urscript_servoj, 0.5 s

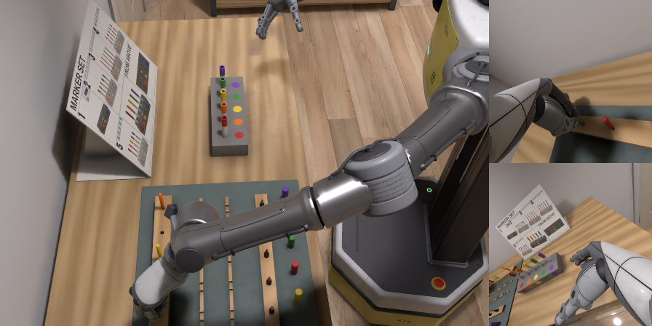R joints 30 81 -40 118 -87 28 -103, 526 -186 139, -2 90 -43, 91 -16 -38, 104, tips 9 -10 133, 25 112 135, 6 113 135, -11 113 131. L joints 90 77 -120 55 -83 40 -132, 699 661 91, 0 0 -100, -69 -72 0, 0, tips 17 -42 134, 26 -57 135, 7 -57 135, -11 -43 69. Torso joints 660. Base. Camera 460 1104 1145, 8 -62 -78, -99 -13 0
servoj([0.5234, 1.4120, -0.6922, 2.0509, -1.5141, 0.4958, -1.8053]) # right
rq_move(0) # right
set_thumb([0.009, -0.010, 0.133]) # right
set_index([0.025, 0.112, 0.135]) # right
set_middle([0.006, 0.113, 0.135]) # right
set_ring([-0.011, 0.113, 0.131]) # right
servoj([1.5635, 1.3493, -2.0871, 0.9675, -1.4421, 0.6907, -2.3030]) # left
rq_move(255) # left
set_thumb([0.017, -0.042, 0.134]) # left
set_index([0.026, -0.057, 0.135]) # left
set_middle([0.007, -0.057, 0.135]) # left
set_ring([-0.011, -0.043, 0.069]) # left
set_torso([0.660])
set_base([0.000, 0.000, 0.0000])

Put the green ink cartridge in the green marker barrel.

servoj([0.5228, 1.4123, -0.6919, 2.0514, -1.5145, 0.4947, -1.8054]) # right
set_middle([0.007, 0.113, 0.135]) # right
servoj([1.6280, 1.3828, -2.0721, 0.9841, -1.4510, 0.7588, -2.3324]) # left
set_thumb([0.018, -0.047, 0.133]) # left
set_index([0.025, -0.054, 0.134]) # left
set_middle([0.006, -0.054, 0.134]) # left
set_ring([-0.011, -0.044, 0.067]) # left
set_base([0.000, 0.000, 0.0004])
